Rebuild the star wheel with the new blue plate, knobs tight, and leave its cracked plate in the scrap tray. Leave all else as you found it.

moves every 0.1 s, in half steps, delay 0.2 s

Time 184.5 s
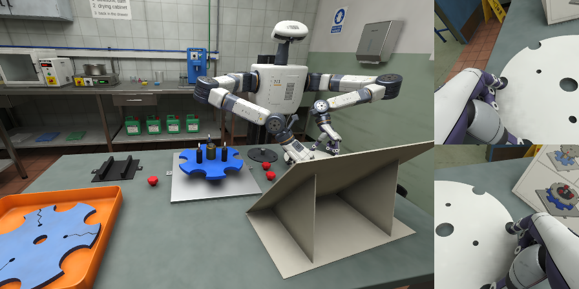C525 R583605417524595520565500424070t515489624i515604624m506544575r490540566l479539560e484537460 L623605451477595480435500576070t516511623i516396624m506456574r490460566l479461560e696532488

hold
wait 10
Rt500507501i500493501 Lt499493501i499506501
Ri500490501 Lt499492501i499508501
Rt500506501 Li500507501
Ri500496501 Lt500498500i500502500
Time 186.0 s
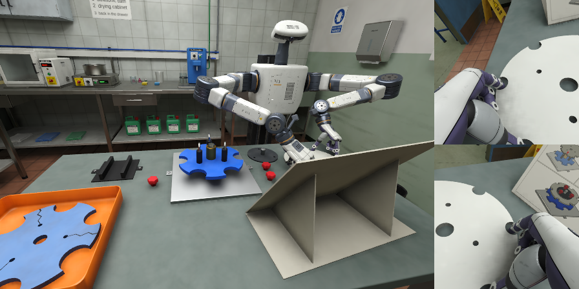C525 R583605417524595520565500424063t515493624i515598625m506544575r490540566l479539560e484537461 L623605451477595480435500576063t515507624i515401625m506456574r490460566l479461560e696532488

Rt500515502i500486502m500500498r500501498l500500498 Lt500489502i500510502m500500499r500500499l500500499
Rt500525502i500476502m500500497r500500497l501500497 Lt500478503i500521503m500500497r500500497l501500497
R500500500t500530502i501472501m500500497r500500497 L500500500t500470502i501529502
R500492500m500500497r500500497l501501497 L500494500i501528501m500500497r500500497l501499497
R500482498t500529501i501472500m500500497r500500497 L500484500m500500497r500500497l501499497
R500468498m500500497r500500497l500500498 L500470500m500500497r500500497
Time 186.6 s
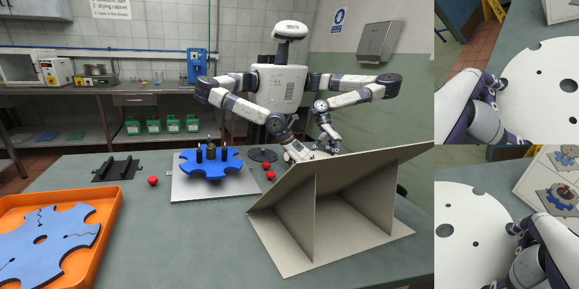C525 R583605417523595521565500424059t516496625i515596626m506544571r490540563l479539556e484537461 L623604451477595480435500576059t516504625i516404626m506456571r490460563l479461557e696532488

R500458500m501500497r500500497l500500498 L500458502m500500497r500500497l500500498
R498448500 L500446502
R498438500m500500497r500501497l500501498 L500438502m500500497r500499497l500500498e508460514
R500428500e495466505 L502430500e507454517
R500422500m500500497l500501498e497462506 L502424500m500500497l500499498e509452520
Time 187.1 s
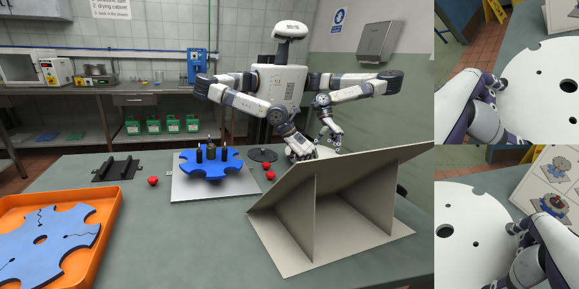C525 R583594417524595520565500424059t515496625i515596626m507544566r490540559l479540553e483533462 L623594451477595480435500576059t516504625i516404626m506456566r490460559l479460553e697526489

R500420500e497464506 L502422500e507456519
R500424500m500501498r500501499l500501499e499470506 L500424502m500499498r499499499l500499499e507458519
R500430500 L500432502e505462519
R500440500 L500440500e505468517
R500448498r499502499 L500448500r500498499l500499500e505472515
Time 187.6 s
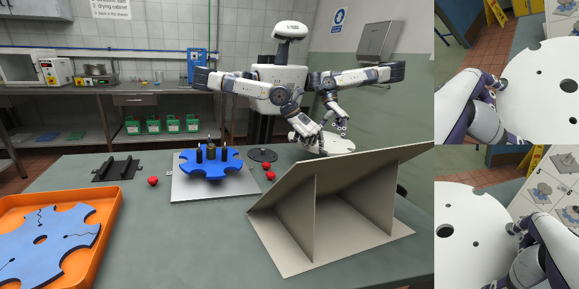C525 R584576417523595520565500424059t515496625i515596626m506545563r490541556l478542551e482525463 L623575451477595480435500576059t516504625i516404626m506455563r490458557l478459551e698515494

R500458500 L500458500e506476513
R500466500 L500468500
R498472500 L500474500
L500484500
R500494500
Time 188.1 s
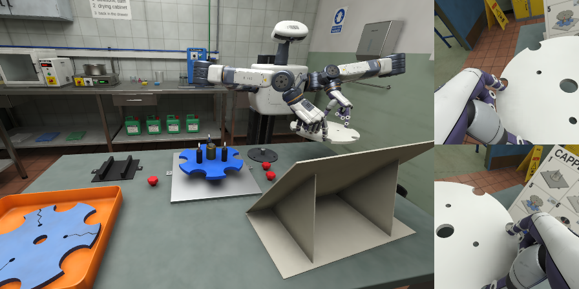C525 R584565417523595520565500424059t515496625i515596626m506545563r490543556l478542551e482521464 L623565451477595480435500576059t516504625i515404626m506455562r490457556l478458551e699510497

hold
L502500502
hold
B500498500
B500492500
B500483500
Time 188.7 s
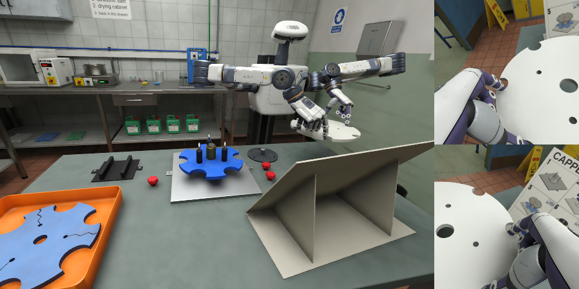C525 R584565417523595520565500424059t515496625i515596626m506545563r490543556l478542551e482521464 L623565451477595480435500576059t516504625i515404626m506455562r490457556l478458551e699509497

B500474500
B500465499
B500457499
B501449499
B501443500
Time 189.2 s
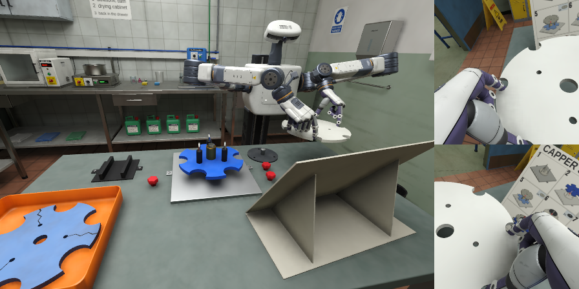C525 R569565415523595520565500424059t515496625i515596626m506545563r490543556l478542551e467521461 L609565449476595480435500576059t516504625i515404626m506455562r490457556l478458551e684509494

B500438499
B500433499
B501430499
B501429499
B501429499
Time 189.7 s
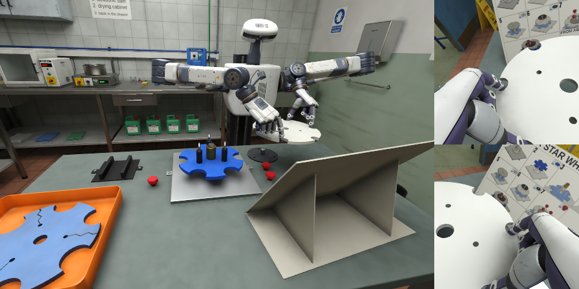C525 R535565409524595520565500424059t515496625i515596626m506545563r490543556l478542551e434521455 L575565442477595480435500576059t516504625i515404626m506455562r490457556l478458551e651509488

B501431499
B501432499
B501435500
B501439500
B501445499
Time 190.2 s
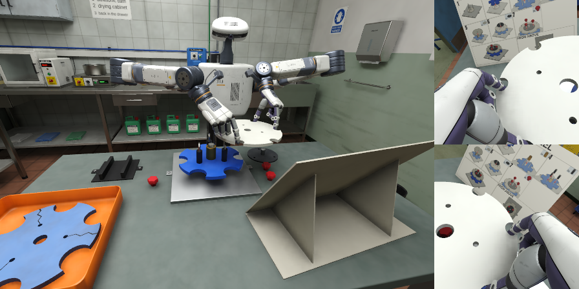C525 R499565402524595520565500424059t515496625i515596626m506545563r490543556l478542551e398521449 L539565435477595480436500577059t516504625i515404626m506455562r490457556l478458551e615509481

B501452499
B500460499
B500468500
B501476500
B500485500
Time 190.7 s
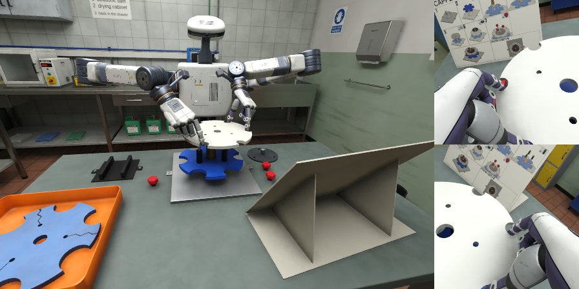C525 R474565398524595520564500424059t515496625i515596626m506545563r490543556l478542551e374521445 L514565431477595480436500577059t516504625i515404626m506455562r490457556l478458551e590509476

hold
hold
hold
hold
L498498500
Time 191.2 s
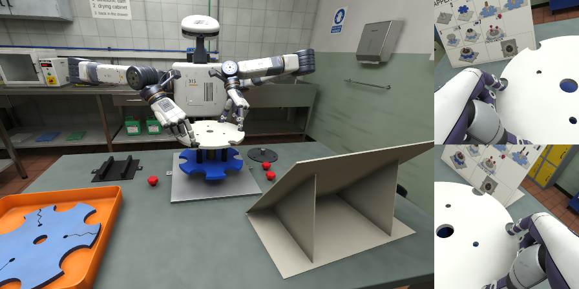C525 R471565397524595520564500424059t515496625i515596626m506545563r490543556l478542551e370521444 L511565431476595480436500577059t516504625i515404626m506455562r490457556l478458551e587509476

hold
hold
Lt498472501
hold
Rt499528501
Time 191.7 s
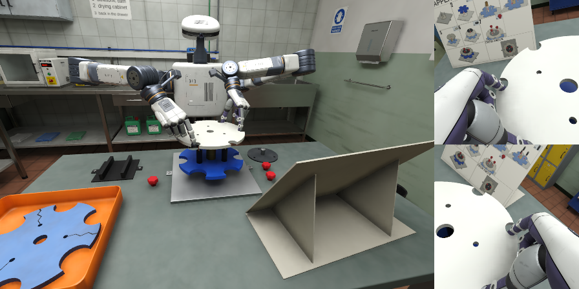C525 R471565397524595520564500424059t515496625i515596626m506545563r490543556l478542551e370521444 L511565430476595480436500577059t516504625i515404626m506455562r490457556l478458551e587509476

hold
R502502500 L502502500
R507508497500498500500 L504508501500498500500
R507514497 L504514501
R503516496 L502516500
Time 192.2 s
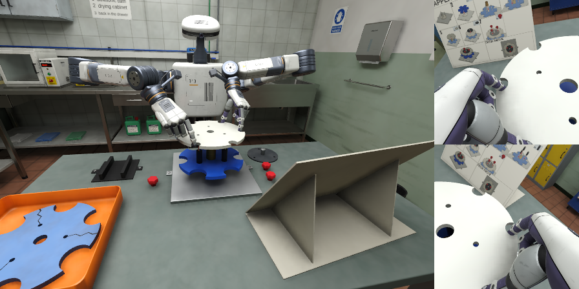C525 R471566397524595520565500424059t515496625i515596626m506545563r490543556l478542551e370521444 L511565430477595480435500576059t515504625i515404626m506455562r490457556l478458551e587510475

R500510500 L500512500
hold
hold
R500498500 L502498502
hold
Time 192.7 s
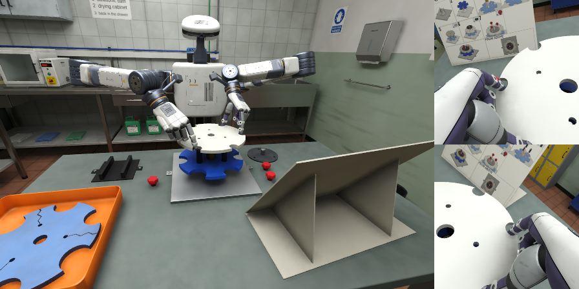C525 R472568397524595521565500424059t515496625i515596626m506545563r490543556l478542551e371522443 L511568430477595480435500576059t515504625i515404626m506455562r490457556l478458551e587511475

hold
R498500500 L500500500
R498502500 L500502500
R498508500 L502508500
R500512500 L502512500
R500516500 L502516500
R500518500 L500518502
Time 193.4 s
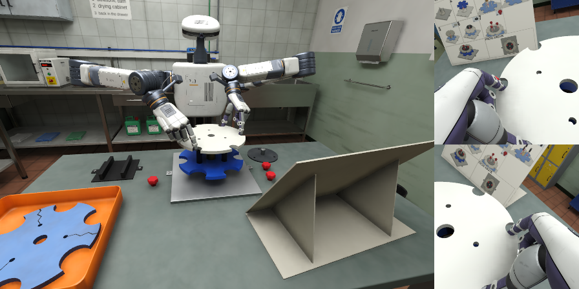C525 R472569396524595520565500424059t515496625i515596626m506545563r490543556l478542551e371523443 L512569430477595480435500576059t515504625i515404626m506455562r490457556l478458551e587512474

R498524502 L500524502t500472501i501526501
R498526500 L500526502
R500526500 L500526500
R500520500 L502520500
R500510500 L502510502
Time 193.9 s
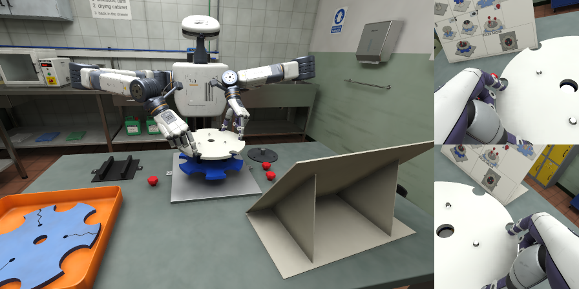C525 R472575396524595521565500424059t515496625i515596626m506545563r490543556l478542551e371526443 L512575430477595480435500576059t515504625i516404626m506455562r490457556l478458551e587516473

L500502502
hold
hold
Rt499527501i502473500 Lt500473501i501525501
Rt500513501i501487501 Lt500487501i500512501
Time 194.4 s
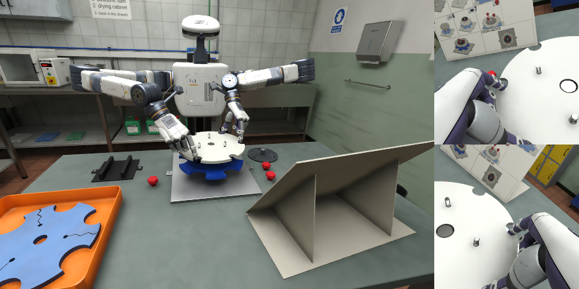C525 R472577396523595521565500424059t515496625i515596626m506545563r490543556l478542551e371527443 L512577430477595480435500576059t516504625i516404626m506455562r490457556l478458551e587517472

Rt500499500i500501500 Lt500501500i500499500
R500498500t500498500i500502500 L500498500t500502500i500498500
R500494502t500496500i500504500 L500494500t500503500i500497500
R500482502 L500480500e501484506
R498468500500502500500t500499500i500503500m500500501r500499501l500500501 L502464500500504500500i500499500m500500501e508478515
R492452499498508502500m500499505r500498504l501498503 L515450507500522498500t500501500i500499500m500501505r500500503l500500503e535480546
R482448497495514505500t500499500i500501500m500500506r500499503l500499503 L532446513503544496500i500498499m500502507r500502506l501502505e567496582
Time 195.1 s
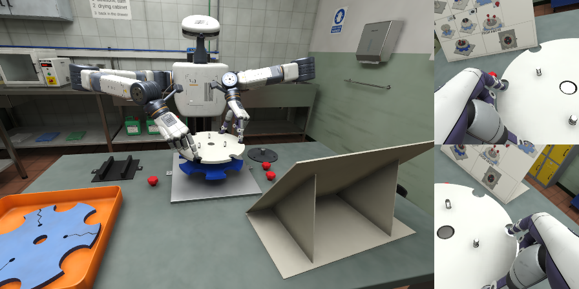C525 R472574396524595520565500424067t515491624i515601625m506545563r490543556l478542551e371525443 L512573430477595480436500577066t516508624i516400626m506455563r490457556l478458551e587514474

R463460494494522509500m500500506r500499506l501498505e482464521 L557462524503564496500m500501507r500504505l501503504e593516625
R443478489494528513500m500500506l500499503e475470526 L574484531503574496500t500501500m500500506r500502505l501502504e598538652
R432494483494530513500i500501500m500499505r500500504l500500503e471482528 L581498536501578494500m500499504r500501504l500501504e585556658
R430504482494530513500r500500502l501500502e471492526 L578502533501576494500i499495499r500499503l500500503
R432510483494530513500r500500502l501500502e476494522 L574504531501574494500m500500501r500500502
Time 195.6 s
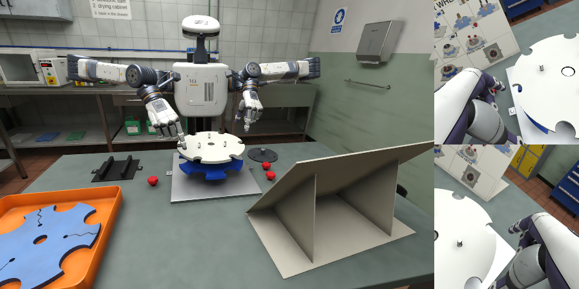C525 R461566394519597511549500413068t515491624i515603625m506544573r490541563l478539557e366518448 L526566437474596496483499599065t516509624i516402626m506457573r490460564l479461558e607519504

R438518484494528513500e483494517 L570512530499572494500m500500501
R450534486496528513500l500500501 L568522530497574493500
R456546487496528513500r500499501 L566534529497576493500
R469560491497528516500 L555552525497578495500
R479566494497528516500 L541568519497578495500
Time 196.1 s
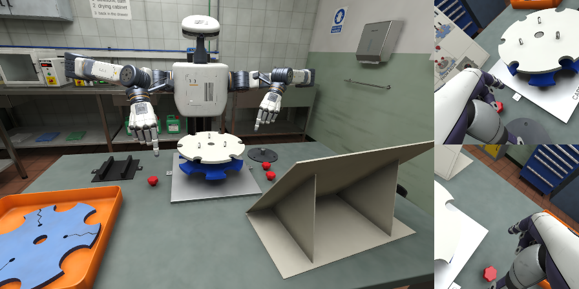C525 R446572390510599503525500403067t515491624i515602625m506544574r490541565l478539559e361518452 L544570445481598510545500589068t516509624i515397624m506456574r490460566l478461559e614532527

R490568496498526514500 L525574510497572495500
R498562498498522510500 L512572504495562495500
R500552500499514506500 L502560502496540497500
R500542502e510508489 L500550502
R500526502 L500530502
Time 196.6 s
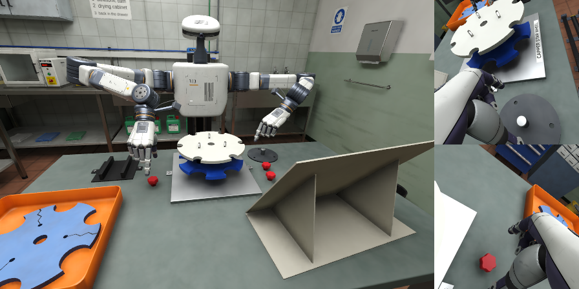C525 R443588388500600500505500400067t515491624i515602625m506544574r490540566l478539559e366522447 L550587448491598515585500552068t516509624i515397624m506456574r490460566l478461559e614535523

hold
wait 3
R500500500
hold
hold
L504520501t499489501i500513501
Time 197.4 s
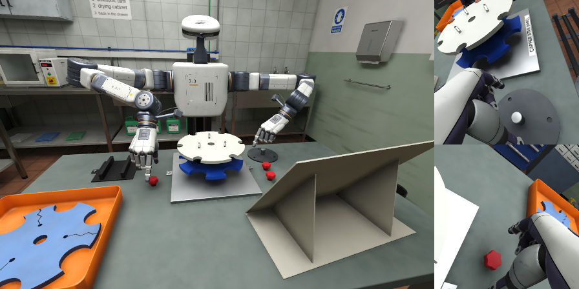C525 R443591389500600500504500400067t515491624i515602625m506544574r490540566l478539559e367523446 L550591448491598515586500551068t516509624i515397624m506456574r490460566l478461559e614535523

L506542501500502500500t499487501i500515501
L504550501t499489500i500512500
L502542500t500492499i500511500
L500524500t500491499i500512500
Lt500489500i500512500
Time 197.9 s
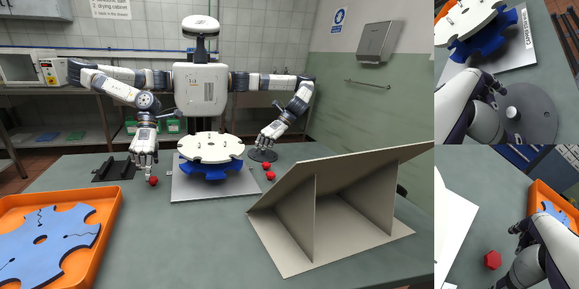C525 R443591389500600500504500400067t515491624i515602625m506544574r490540566l478539559e367523446 L551599448491598515586500550045t515495625i515415625m506456574r490460566l478461559e613537522

Lt500488500i500505500
L500500500t500499500i500502500
Lt501492499i501511498m500500499r500500499l501500499e498494500
Lt500497500i500502500m500500501r500500501l501500500
Lm500500501r500500501
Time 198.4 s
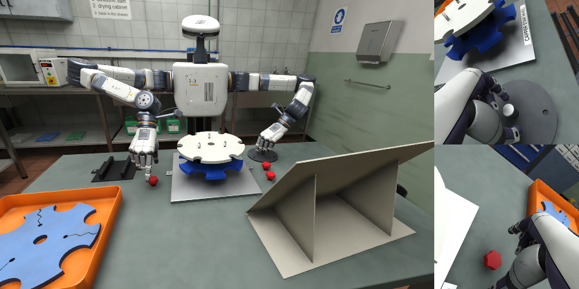C525 R443591389500600500504500400067t515491624i515602625m506544574r490540566l478539559e367522446 L551600448491598515586500551027t515483624i515427625m506456574r490460565l479461559e613537522

Ll500500501
hold
Lt500495500i500505500
hold
Lt500495500i500506500
Lt500496500i500506500
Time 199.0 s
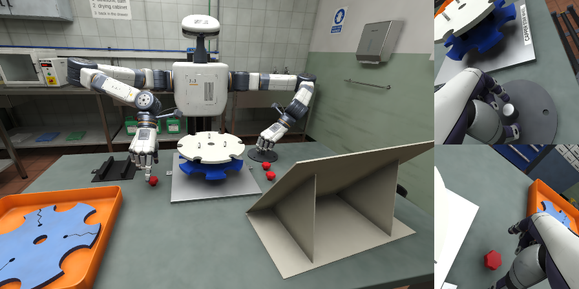C525 R443591389500600500504500400067t515491624i515602625m506544574r490540566l478539559e367522446 L551600448491598515586500551020t515478624i515429626m506456575r490460566l479461560e613537522

Lt500496500i500506500
Lt500496500i500506500
Lt500496500i500502500
Lt500496500
Lt500498500i501505499
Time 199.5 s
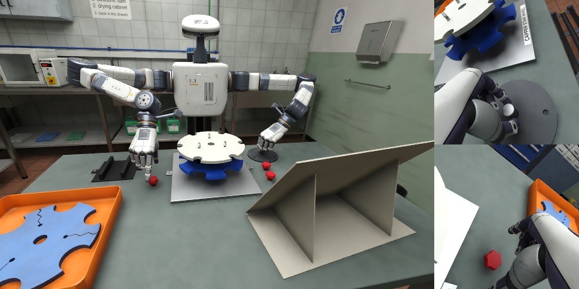C525 R443591389500600500504500400067t515491624i515602625m506544574r490540566l478539559e367522446 L551600448491598515586500551010t515472624i515437626m506456575r490460566l479461560e613537522

Lt500493498i501511497m500500498r500500498l500500498
Lt501488496i502516495m500500497r500500497l501500497
Lt501486496i502515495m500500497r500500497
L500494500t501485495i502515495m500500497r500500497l501499497
L500476500m500500497r500500497
L500454500m500500497r500500497l500500498
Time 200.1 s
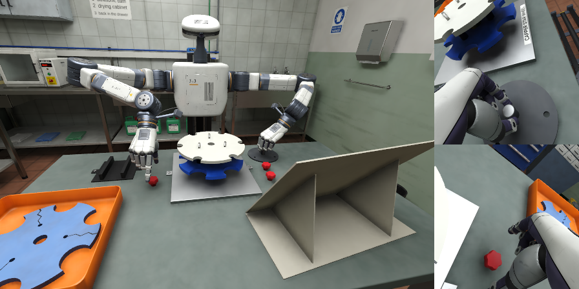C525 R443591389500600500504500400067t515491624i515602625m506544574r490540566l478539559e367522446 L551601448491598515586500551007t515470624i516440625m506456572r490460563l479461557e613537522

L498428500t502486496m500500497r500500497l500500498
L496406497
L489388492500498500500m500500497r500499497l500499498
L476380486e495466479
L454384474500498500500m500500497l500499498
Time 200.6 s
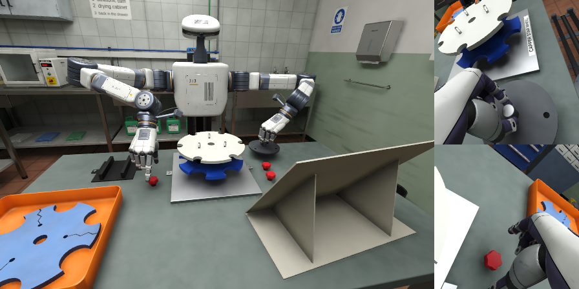C525 R443591389500600500504500400067t515491624i515602625m506544574r490540566l478539559e367522446 L550585448491599515586500551007t515470624i516440625m506456567r490460559l479460553e613534523

L432400460m500500497r500499499
L412426447502498500500
L397450436502498500500e461448394
L390476433500496500500m500499499r499499499l500499500e451452392
L386490432e442458395
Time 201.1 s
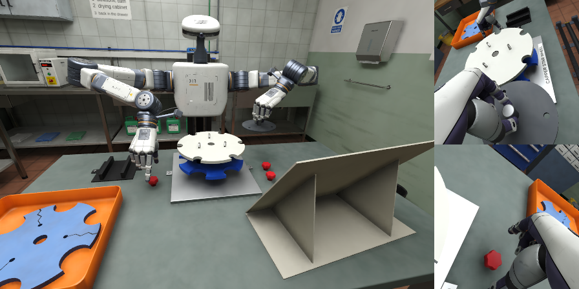C525 R443591389500600500504500400067t515491624i515602625m506544574r490540566l478539559e367523446 L535560439491598515585500552007t515470624i516441625m506456563r490459557l478459551e608522504

L387498435e436466398
L393500436e431472405
L402500441500498500500e433478418
L415502447e437484431
L428502456498498502500e444490444
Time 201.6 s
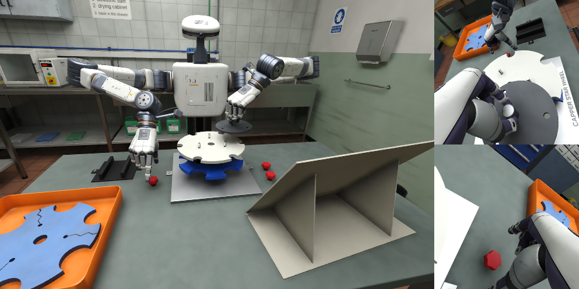C525 R443591389500600500504500400067t515491624i515602625m506544574r490540566l478539559e367523446 L507558422491598515585499553007t515470624i516441625m507455562r490458556l478458551e592513479

L443508464498498502500e454496458
L463518478
L482526489
L494520497
L500508500
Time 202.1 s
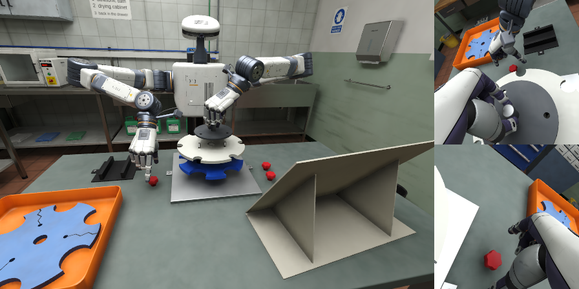C525 R442591389500600500504500400067t515491624i515602625m506544574r490540566l478539559e367523446 L492561413491598515584499554007t515470624i516441625m507455562r490458556l478458551e581513469

hold
hold
L500498500
L500498500500498500500
L500498500500496502500
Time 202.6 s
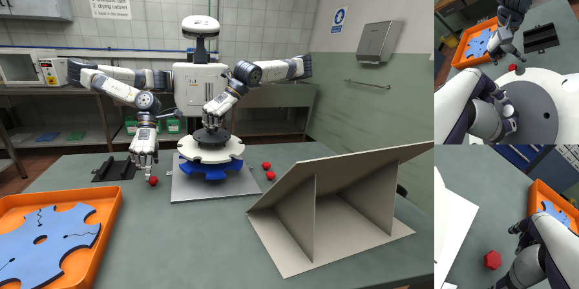C525 R443591389500600500504500400067t515491624i515602625m506544574r490540566l478539559e367523446 L492563413491598515584500554007t515470624i516441625m507455562r490458556l478458551e581514469

L500500500500494502500
L498500500499492504500
L498504500t503485496i502513496r500499499
L500508500
L500512500
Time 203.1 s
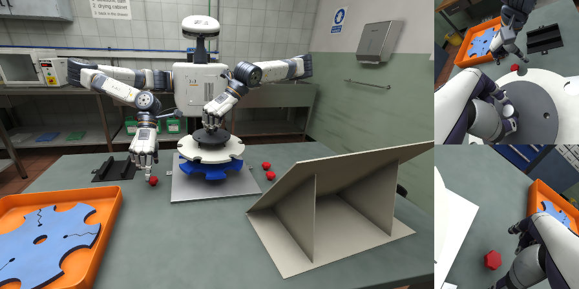C525 R443591389500600500504500400067t515491624i515602625m506544574r490540566l478539559e367523446 L491563413488598514581502558007t515469624i516441625m507455562r490458556l478458551e582514470

L500514500
L500516500
L500518500
L500520500
L500524500e502502500
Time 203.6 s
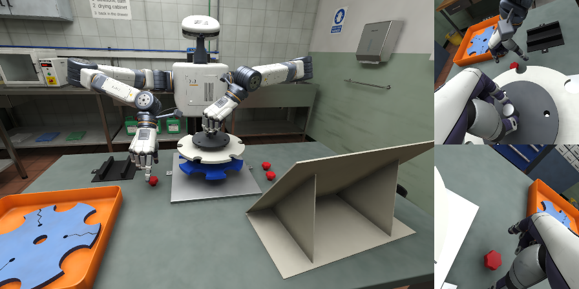C525 R443591389500600500504500400067t515491624i515602625m506544574r490540566l478539559e367523446 L491567413488598514581502558006t516468624i515440626m507455562r490457556l478458551e583515469

L500520500
hold
hold
hold
R498522500502498500500t500507500i500495500 Lt501490497i502511496
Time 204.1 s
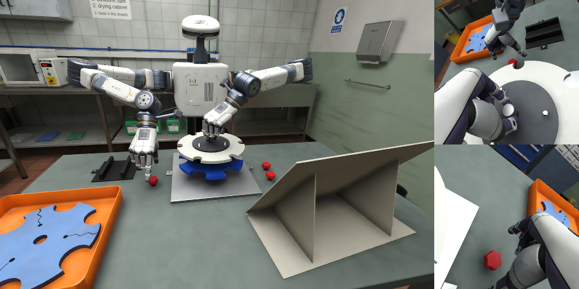C525 R443591389500600500504500400067t515491624i515602625m506544574r490540566l478539559e367523446 L491571413488598514581502558006t516469624i516440626m507455562r490457556l478458551e582516469

R496542497502496500500t500513500i500489500 Lt500497499i500504499
R496550497500496500500t500512500 L500498500t500501500i500499500
R498540498t500512500i500494499 L500492500t500503500i499497500
R500524502t500514500i500491499 L500476500t500504500i499495500
Rt500513500i500489500 L502456500t500513500i500484499m500501505r500502504l501502503
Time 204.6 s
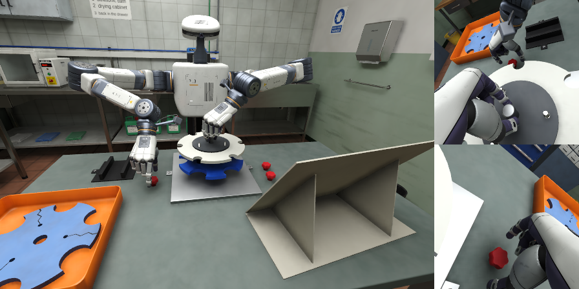C525 R442600388500600500507500400047t515505624i515590626m506544574r490540566l478539559e367527445 L491571413488598514581502558010t516472624i515438626m507455562r490457556l478458551e583516469

Rt500504500i500489500 L508434503m500501504r500501504l500501503
Rt500502500i500495500 L517420505t499506500i500492500m500501507r500502507l500501504
Rt500502500i500496500 L547418512500502498500m500501507e525474535
L580428521500504498500m500500506r500500503e542484550
Rt500502500i500495500 L609452528500506500500t500499500i500501500r500500502l500500502e560504565
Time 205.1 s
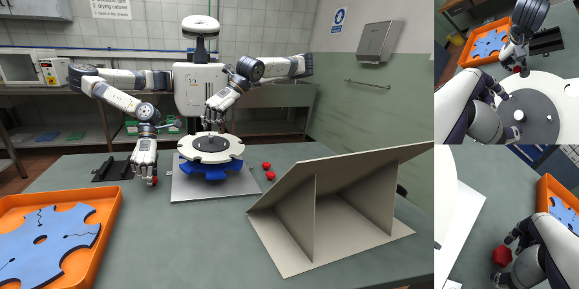C525 R442601388500600500507500400029t515516624i515577625m506544574r490540566l478539559e367527445 L495555414488598514581502558028t515483624i515424625m507457570r490460563l478460555e585511473

Rt501511498i501488498m500500498r500500498l501500498 L622480533m500500502r500500502e567522572
Rt500501500i500501500m500500501r501500500l501500500 L628496534500504498500r500500502e563526573
Rm500500501r500500501 L628500534500504498500l501500501e559532575
Rt499496501i499506501 L626500533502506498500r500500501e549530571
Ri499502500l500500501 L626502533e541530568
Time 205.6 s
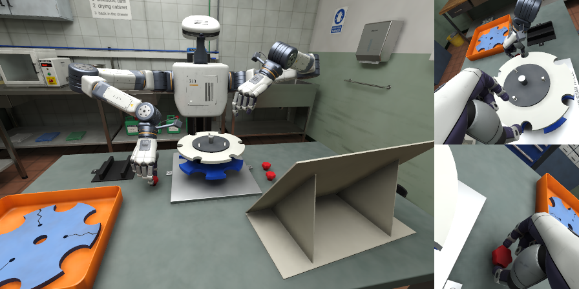C525 R442601388500600500507500400024t515520624i516574625m506544574r490540566l479539559e367527445 L525548422489599513583502555026t515482624i515425626m507457574r490459565l478460558e600515491

L615500529502504498500l500501501e533526560
L605500528500504498500e524520551
L589500523500504498500e517514541
L578500519500504498500l501500501
L564500517
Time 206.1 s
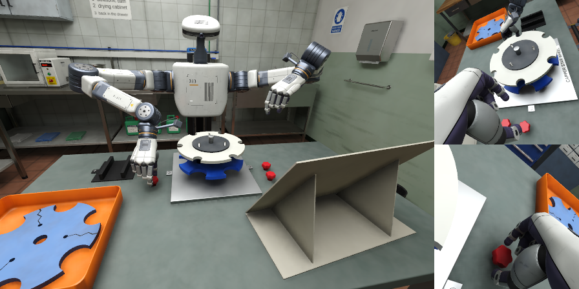C525 R442601388500600500507500400027t515518625i515576625m506544574r490540566l479539560e367527445 L554548429490598514585501552026t515482624i515425626m507457574r490460566l478461559e609522506

L551500512
L529500507
hold
hold
hold
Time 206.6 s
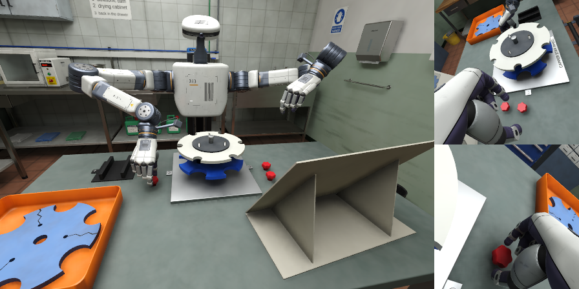C525 R442601388500600500507500400027t515518625i515576625m506544574r490540566l479539560e367527445 L565548432491599515586500551026t515482624i515425626m507457574r490460566l479460559e610524510

hold
Rt500507500i500495500
hold
Rt500506500i500495500
Rt500506500i500495500
Rt500504499
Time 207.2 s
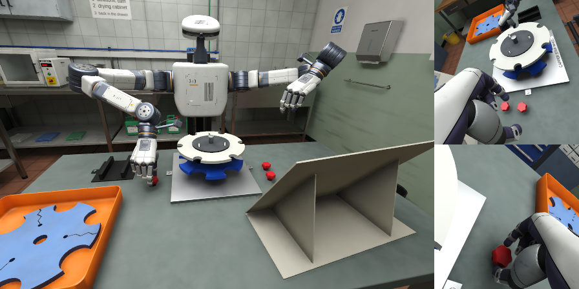C525 R442601388500600500507500400020t515523625i515572626m506544574r490540566l479539560e367527445 L564548432491599515586500551026t515482624i515425626m507457574r490460566l479460559e610524510

Rt501510497i502490497m500500498r500500498l500500498
Rt501516495i502484495m500500497r500500497
Rt501517495i502483495m500500497r500500497l501500497
R500498500m500500497r500500497
R500478500t502517496m500500497r500500497l501501498
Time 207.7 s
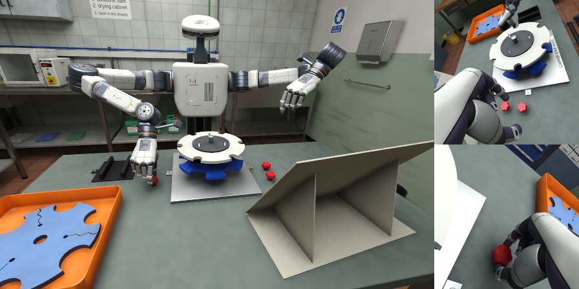C525 R442601388500600500507500400017t515525624i515570625m506544571r490540564l479539557e367527445 L564548432491599515586500551026t515482624i515425626m507457574r490460566l479460559e610524510

R500454500500494500500m500500497r500500497l501500498
R500434500500466500500m500500497r500500497l500500498e478468525
R500422500500434500500e467460537
R502420500500418500500m500500497r500501497l500500498e465466539
R504424501500418500500e475480528
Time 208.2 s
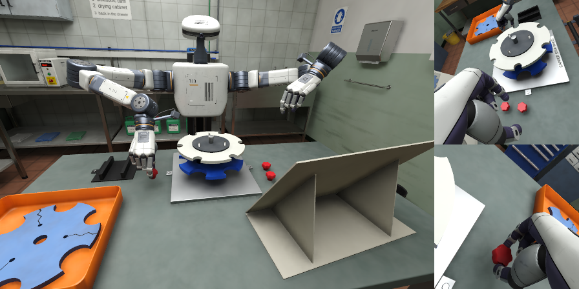C525 R442589388500600500529501404017t515525624i515570625m507544567r490540560l479540554e363522450 L564548432491599515586500551026t515482624i515425626m507457574r490460566l479460559e610524510

R508428501500418500500m500500497r500501498l500501498e485492516
R517430505500416500500e498508500
R527426511500412498500e511530482
R536430516500406498500m500501499r500501499l500501499e528542464
R553436523500396500500e558530445
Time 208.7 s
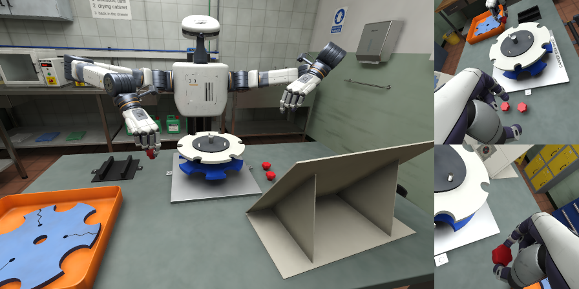C525 R446570389500600500585501447017t515525624i515570625m507544563r490541557l478541552e361521452 L564548432491599515586500551026t515482624i515425626m507457574r490460566l479460559e610524510

R572448530500386500500
R589466537500382500500r499502499
R597484540502382500500e631502431
R597496540500386500500e644498439
R591500537500390500500e648494454
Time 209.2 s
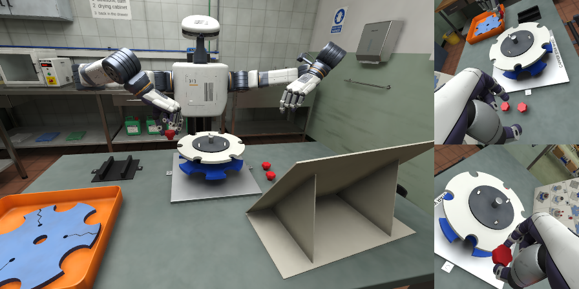C525 R463559397500600500592500540017t515525624i515570625m507545562r490543556l478542551e383526436 L564548432491599515586500551026t515482624i515425626m507457574r490460566l479460559e610524510

R576510533500406500500e633492469
R559518526500422500500
R534528516500446500500
R513530506500468500500
R502522500
